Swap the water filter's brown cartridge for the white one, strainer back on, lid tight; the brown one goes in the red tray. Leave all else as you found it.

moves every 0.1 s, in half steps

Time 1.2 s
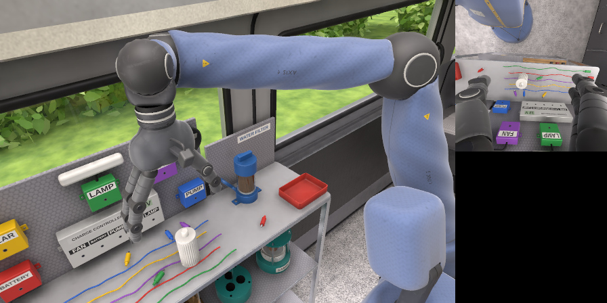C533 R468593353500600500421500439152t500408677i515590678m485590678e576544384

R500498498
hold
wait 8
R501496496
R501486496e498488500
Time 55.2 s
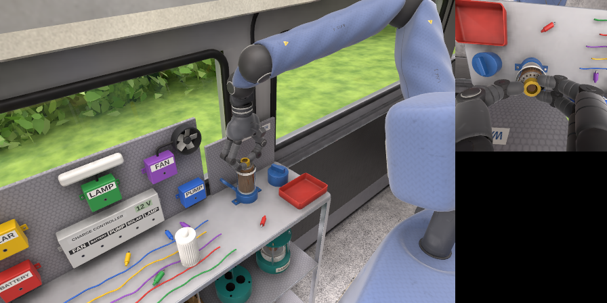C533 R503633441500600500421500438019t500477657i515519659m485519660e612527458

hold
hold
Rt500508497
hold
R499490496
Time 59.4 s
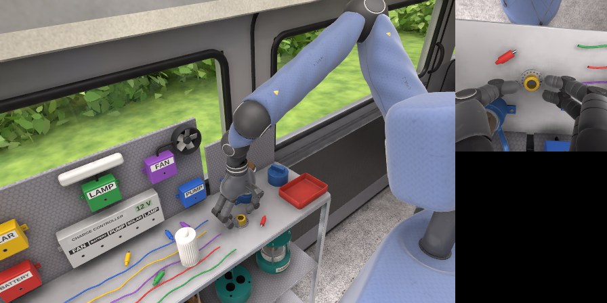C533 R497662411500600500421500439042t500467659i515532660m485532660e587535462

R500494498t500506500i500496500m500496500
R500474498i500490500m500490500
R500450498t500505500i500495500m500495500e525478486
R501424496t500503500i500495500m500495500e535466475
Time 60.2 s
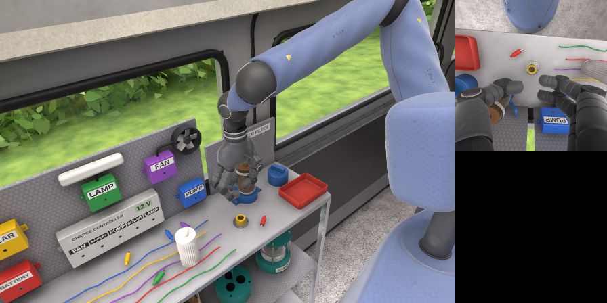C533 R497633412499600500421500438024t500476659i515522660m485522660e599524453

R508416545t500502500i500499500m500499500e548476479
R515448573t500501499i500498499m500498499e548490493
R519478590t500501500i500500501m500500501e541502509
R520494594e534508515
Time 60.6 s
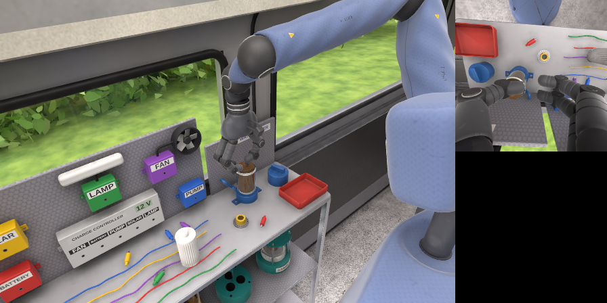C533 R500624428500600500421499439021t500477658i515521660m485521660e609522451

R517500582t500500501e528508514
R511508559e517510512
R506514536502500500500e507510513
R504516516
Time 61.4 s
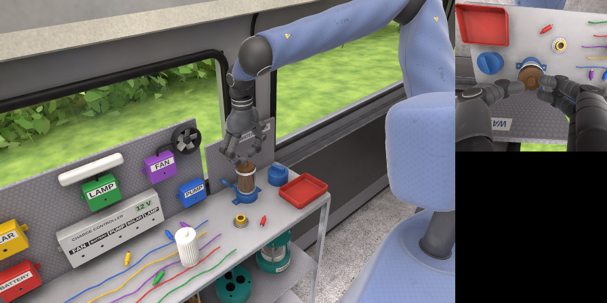C533 R503628441500600500421500439022t500477659i515521661m485521661e613525455

hold
hold
R501508496
R501516496
R502518498
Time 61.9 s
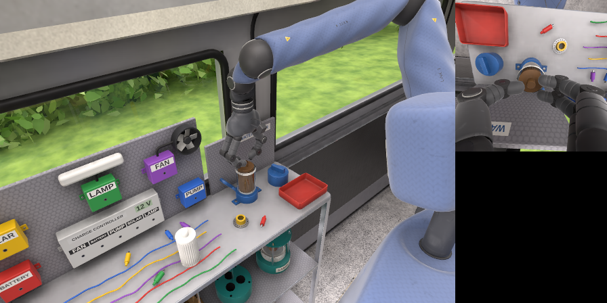C533 R503630441500600500421500439022t500477659i515521661m485521661e613525456

R500514498
R499514496
R499514496
R500512498
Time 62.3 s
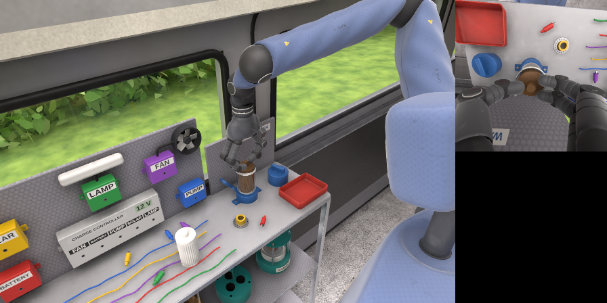C533 R503634441500600500421500439022t500477659i515521661m485521661e612527458

R500508498
R499504496
R499502496
hold
Ri500501500m500501500
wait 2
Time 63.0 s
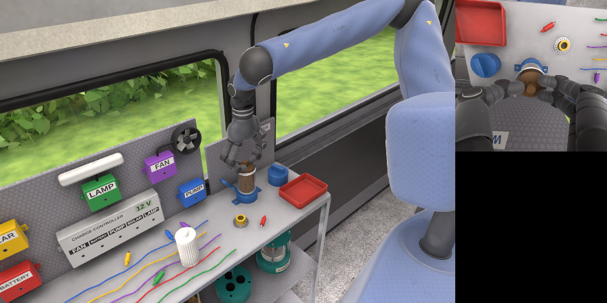C533 R503635441500600500421500439022t500477659i515521660m485521660e612528459

R500500498t500505500i500495500m500495500
R500496498
hold
Rt500498500i500495500m500495500
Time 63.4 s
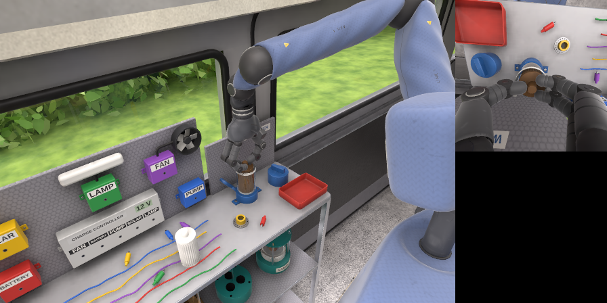C533 R503635441500600500421500439012t500481659i515517660m485517660e612528459

Ri500495500m500495500
Ri500495500m500495500
Ri500495500m500495500
Ri500495500m500495500
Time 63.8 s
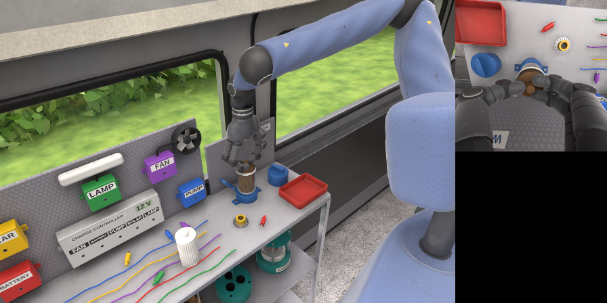C533 R503634441500600500421500439010t500479659i515510660m485511660e612528459

Ri500495500m500498500
Rt500504499i500499499m500499499
Rt500507498i500499498m500498498
Rt500508497i500498497m500496497
Ri500497498m500495497
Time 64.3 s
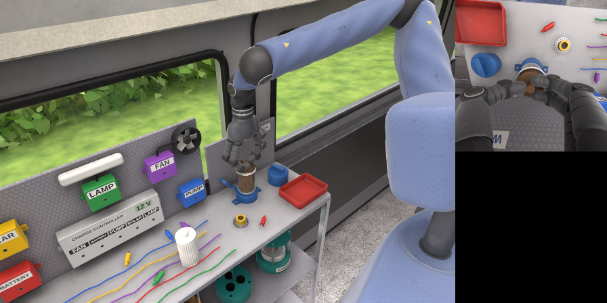C533 R503635441500600500421500439006t500481658i515508659m485511660e612528459

Rt500507497i500495498m500493497
R499496496
R499490496t500507497e501494494
R499484496
R501480496t500508496m500493496
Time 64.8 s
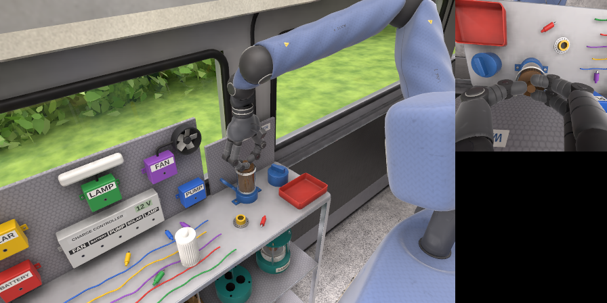C533 R503634441500600500421500439004t500482659i515508660m485510660e612527458

R501476496t500508495i500495497m500492495
R500472498t500507496i500496498m500493496
R500462498
R500444498t500508495i500495497m500492496e508478473
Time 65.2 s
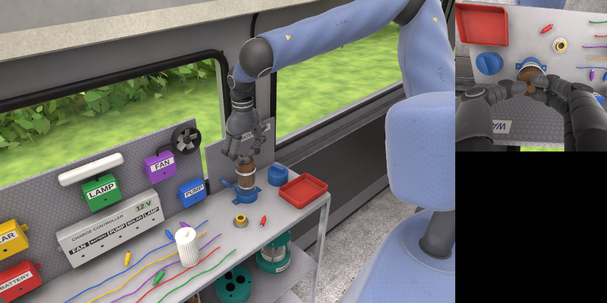C533 R503628441500600500421500439004t500482659i515508660m485510660e613525455

R499428496t500509495i500494497m500491495e508472463
R499422496e508470461
R502422498e508472461
R518430498e521476466
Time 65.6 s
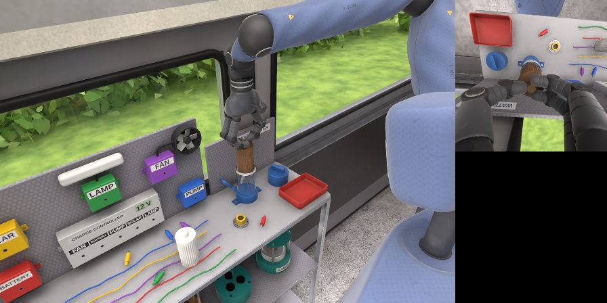C533 R503612441499600500421499438004t500482659i515508659m485510660e616518447

R542444496e541482474
R571464498t500510495i500493497e569492488
R596486496e590506500
R606498496e599514504
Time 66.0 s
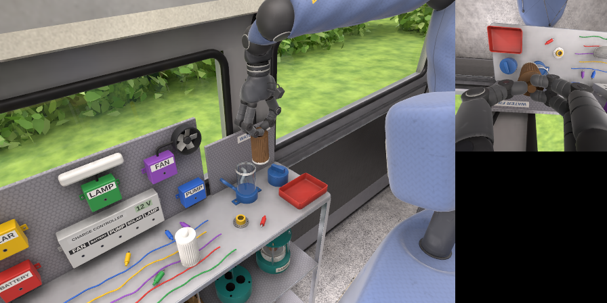C533 R517605441499600500421500439003t500483658i515508660m485509660e630517444

R606498496e599518502
R603500495e598520500
R601510495e597526500
R591534495e585536513
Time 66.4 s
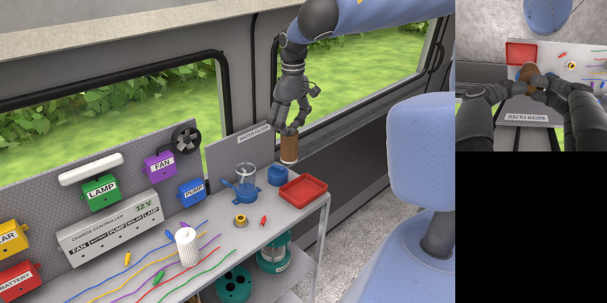C533 R539606440499600500421499438003t500483658i515508660m485509660e652521444

R575558497e568544528
R545576498e540544538
R518580498e513538540
R503564495e501528533
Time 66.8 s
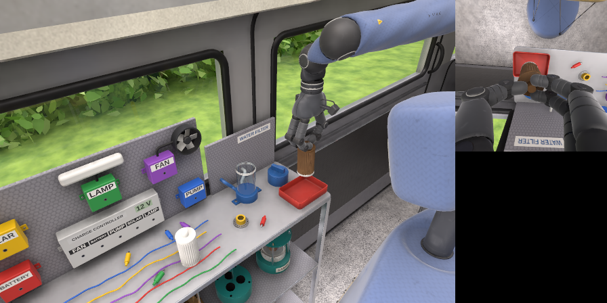C533 R550621441500600500421500439003t500483658i515508660m485509660e661530451

R501542496500500498500e500520525
R501524496e502514516
R501514496
R500506498
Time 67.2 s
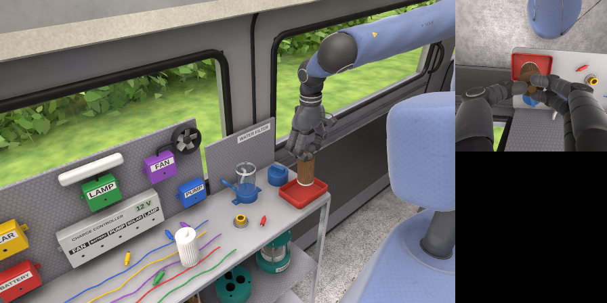C533 R551628440500600500421500439003t500483658i515508660m485509660e660532454

R498502498
hold
hold
hold
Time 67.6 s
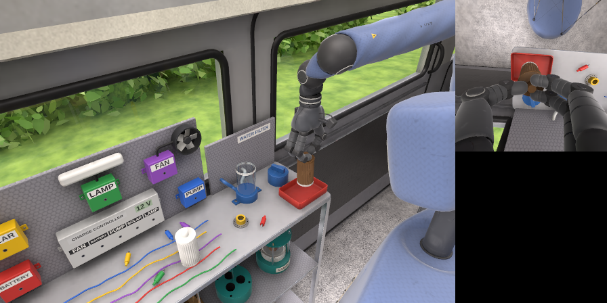C533 R550629440500600500421500439003t500483658i515508660m485509660e660533455

R501514496t500508496i500494497m500493497
R501532496t500507497i500495498m500494498
R500540498t500506497i500496498
R500538498t500505498m500495498e500518518
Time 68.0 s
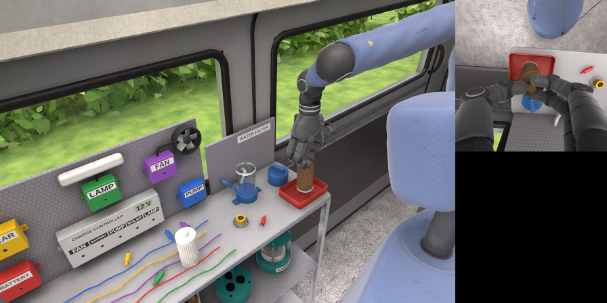C533 R550636441500600500421500439003t500483659i515508660m485509661e659535458

R500530498i500497499m500496498e503514514
R501520496t500504498e503512512
R499514496e505510511
R500512498i500498499
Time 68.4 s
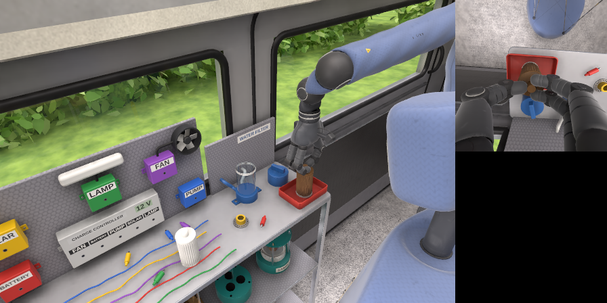C533 R550641440500600500421500439004t500482659i515508660m485509660e658537460

R500506498m500497498
R500506498
hold
Rt500504499
hold
R500500498t500501499i500503500m500502499
R500498498t500496501i500511501m500509501
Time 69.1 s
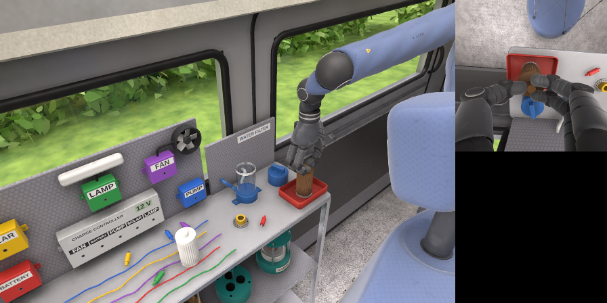C533 R550641440500600500421500439005t500482658i515509659m485511660e658537460

R500496498t500493500i500513500m500513500
Rt500492501i500514501m500513501
R499494496m500508500
R499490496t500498500i500504500m500503500
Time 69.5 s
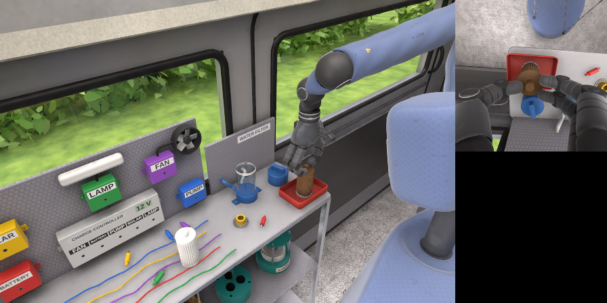C533 R550640440500600500421500439027t500474659i515524660m485524660e658537460

R499478496i500501500
R500468498t500501500
R499468496
R499478496
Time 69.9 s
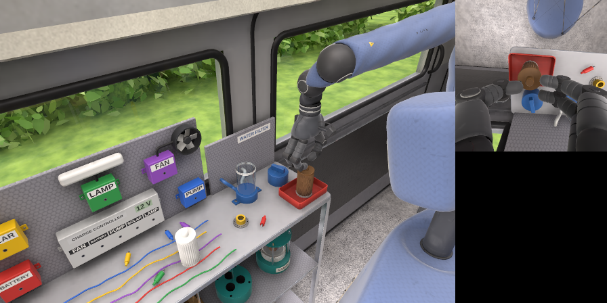C533 R550635440500600500421500439027t500475659i515524660m485524660e659535458

R500488498
hold
hold
hold
R499474496t500501499i500499499m500499499e511492487
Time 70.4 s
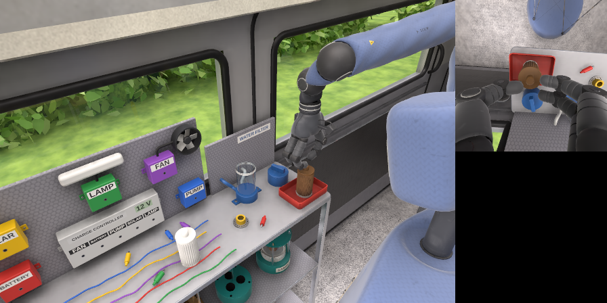C533 R550634441500600500421500439027t500475659i515524660m485524660e659535458

R492454492t500503498i500498499m500497499e507482478
R462460470t500501500i500499500m500499500e474474483
R431482448500500500500t500502500i500498500m500498500e431470495
R410496439t500504499i500497499m500497499e409468498
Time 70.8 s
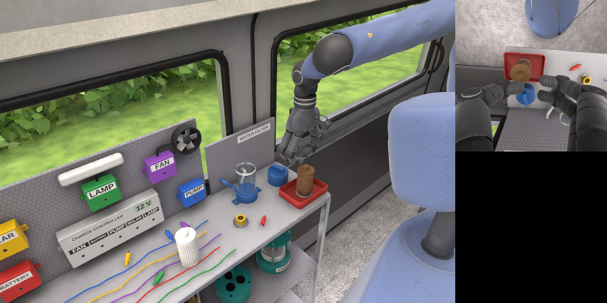C533 R543628435500600500421500439023t500477658i515523659m485522660e652529454

R407498435t500499500i500500501m500500501e405472497
R411498432t500498501i500501501m500501501e407478497
R411498434e405480495
R411498434m500501500e404482491
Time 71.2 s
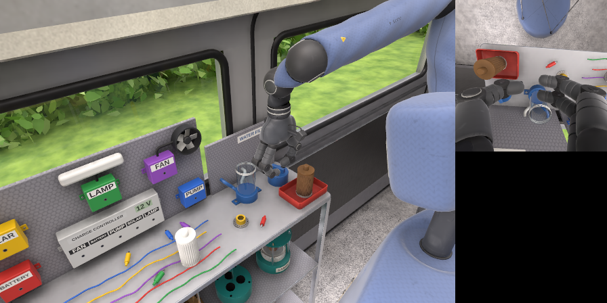C533 R524627422501600500421501439023t500476659i515522660m485522660e631522451

R409498433e403486487
R409500433e402490486
R407500433e401492482
R409498435e402494477
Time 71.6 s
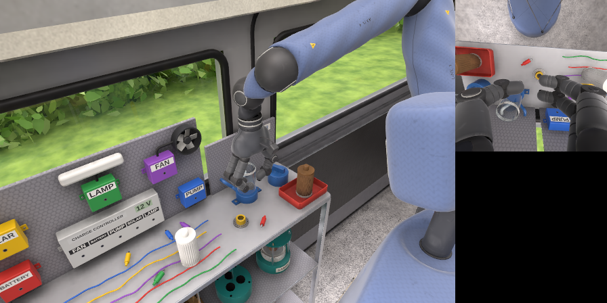C533 R505627408501600500421501439024t500476659i515522660m485522660e609518446

R409498435500500502500e404496475
R409498435e403498471
R409500433e406500466
R409500433e408502464
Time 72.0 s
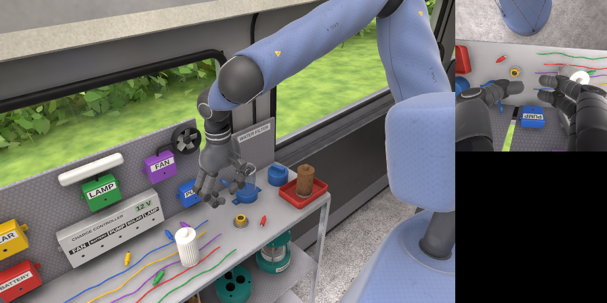C533 R486627395501600501421501439024t500476659i515522660m485522660e587517438

R411500434e411504461
R414502438e415506460
R422506444e424508462
R441512458
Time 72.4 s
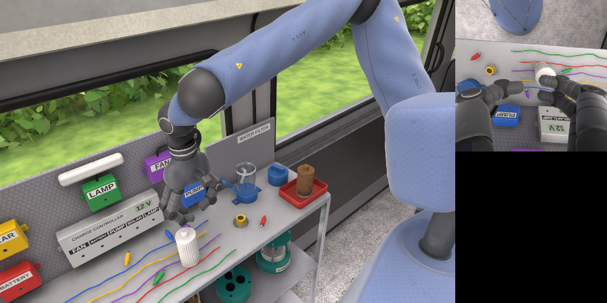C533 R468628382501600500421501439024t500476659i515522660m485522660e568517428

R463516472
R482516484
R492512492
R499508496
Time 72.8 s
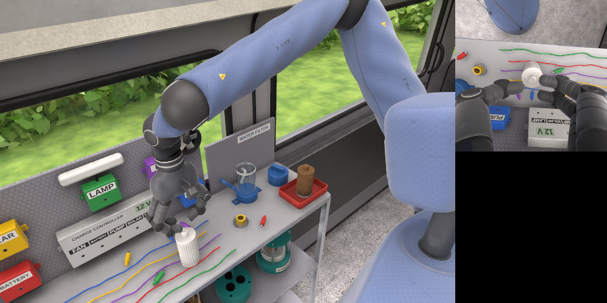C533 R462632378500600500421500439024t500476659i515522660m485522660e562519426

R502504498
R500502498
R500500498
hold
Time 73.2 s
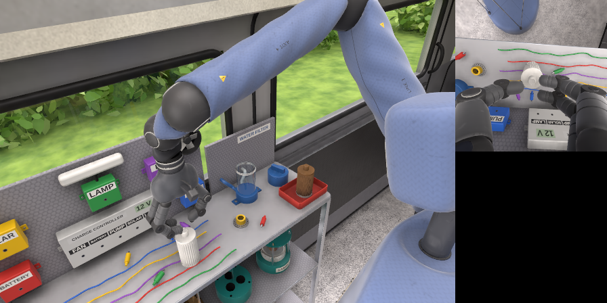C533 R462633378500600500421500439024t500476659i515522660m485522660e562520427

hold
R497514497
R495528497
R495530497
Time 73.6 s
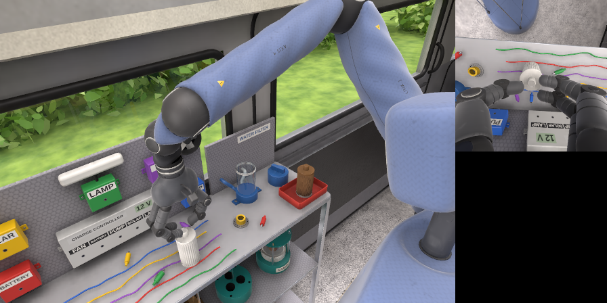C533 R462636378500600500421500439024t500476659i515522660m485522660e560521428

R499522496e491508506
R501518496e493506504
R501518496e491508506
R500518498
